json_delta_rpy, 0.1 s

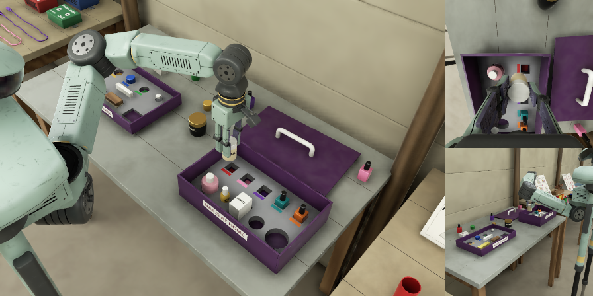R 639 -87 145, 1 1 -100, 100 5 1, 37. Base. Camera 96 -632 914, 48 51 -71, 73 -68 1

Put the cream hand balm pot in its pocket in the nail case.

{"arm": {"position": {"x": -7.3, "y": -22.1, "z": -1.7}, "grip": 0.26}}
